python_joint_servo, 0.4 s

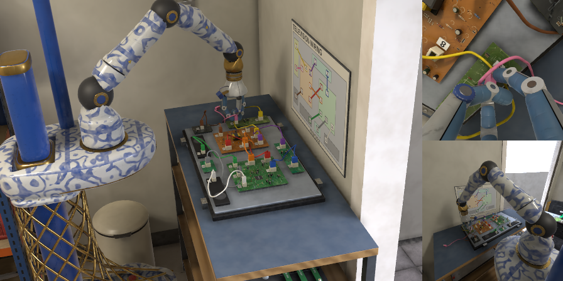R joints -16 46 5 88 -10 49 -73, 544 157 59, -3 -8 -100, -18 98 -8, 11, tips 0 18 125, 10 3 148, -12 -2 147. Torso joints 591. Base. Camera 107 -1742 1053, 15 86 -49, 98 -21 -6
arm.servo_j([-0.282, 0.804, 0.093, 1.543, -0.179, 0.864, -1.279])
arm.gripper.move(0.011)
arm.move_thumb(0.000, 0.018, 0.125)
arm.move_index(0.010, 0.003, 0.148)
arm.move_middle(-0.012, -0.002, 0.147)
torso.move(0.591)
base.move(0.000, 0.000, 0.000)

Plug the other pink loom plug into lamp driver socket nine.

arm.servo_j([-0.280, 0.812, 0.093, 1.545, -0.179, 0.856, -1.281])
arm.gripper.move(0.029)
arm.move_thumb(0.000, 0.027, 0.112)
arm.move_index(0.020, 0.009, 0.147)
arm.move_middle(-0.022, 0.004, 0.146)
